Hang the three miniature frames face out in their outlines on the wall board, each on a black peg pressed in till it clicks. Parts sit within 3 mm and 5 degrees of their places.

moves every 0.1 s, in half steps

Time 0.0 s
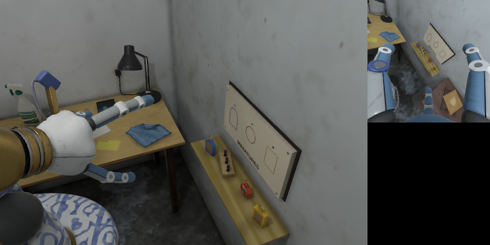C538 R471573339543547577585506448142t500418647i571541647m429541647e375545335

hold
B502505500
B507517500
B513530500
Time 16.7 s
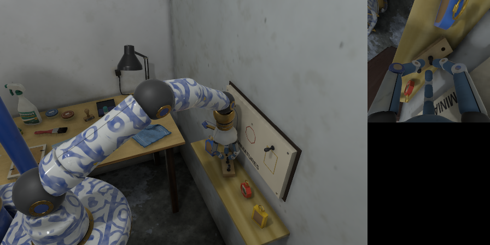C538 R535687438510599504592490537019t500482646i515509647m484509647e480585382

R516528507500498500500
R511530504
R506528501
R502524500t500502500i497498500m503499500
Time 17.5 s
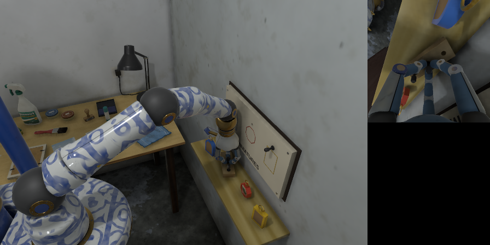C538 R537694439510599504592489538008t500487647i510506647m489506647e482592384

Rt500505500i495497500m505497500
Rt500506500i495497500m505497500
Rt500502499i498499499m502499499
Rt500514492i482489487m517490488
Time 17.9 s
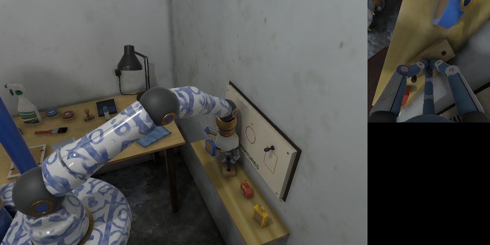C538 R537694439510599504592489538003t500490648i508505648m492505648e483592384

Rt500525482i469482471m531482472
Rt500532475i462478459m537479460
Rt500524483i470482472m530482473
Rt500508497i489492493m512493493
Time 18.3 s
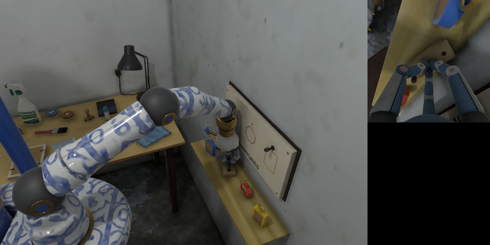C538 R537694439510599504592489538000t500493645i506505647m493505647e483592384

R500498500t500498501i501500500m499500500
Rt500497501i502500500
Rt500497500i502501500m498501500
Rt500497500i502501500m498501500
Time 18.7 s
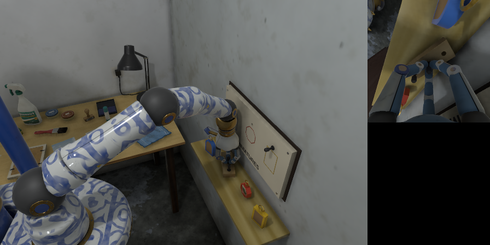C538 R537694439510599504592489538006t500489646i509506647m491506647e482592384

Rt500494500i506503499m495503499
Rt500489500i510505499m491505499
R500498500t500491500i509505500m491505500
R498486498
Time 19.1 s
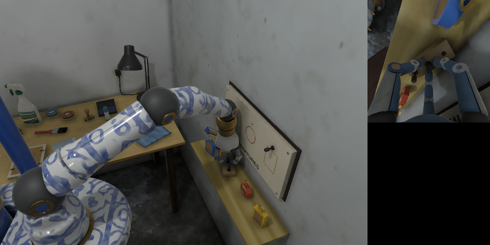C538 R537694439510599504592489538025t500479647i518510646m483510646e482592384

R493472497t500501500i499500500m500499500
R491464496502500498500t500508497i490494496m509494496
R489462496503500493500t500502500i498499500m502499500
R491470498502502491500t500505498i494496497m506497497
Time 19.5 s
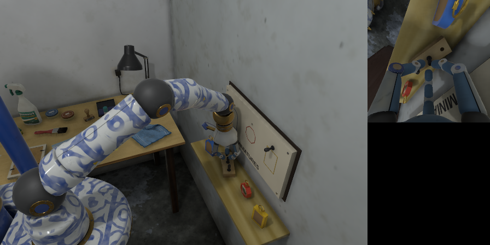C538 R535686438514599505591485538016t500483645i513508645m486508645e480585383

R494484499503502493500t500513494i485491491m515491491
R498494498501500496500t500501500i499499500m501499500
R500498498t500504499i494497498m506497498
Rt500492504i509506505m491506505
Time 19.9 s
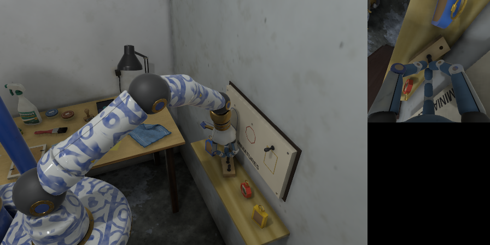C538 R534685438516598506591482537003t500488644i507504643m492504642e478581382

hold
hold
hold
Rm499501501
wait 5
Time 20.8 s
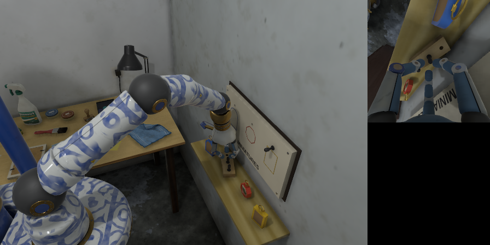C538 R534685438516598506591483537020t500482646i515509646m484509647e478581382

R507510503
R513522504
R511528504
R507530503502500500500
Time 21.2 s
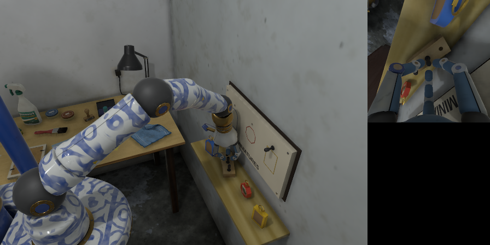C538 R536689439516599506591483537020t500482646i515509646m484509647e480585383

R504528501
R502524498t500503500i498499500m503498500
R500514498t500505500i496498500m505497500
hold
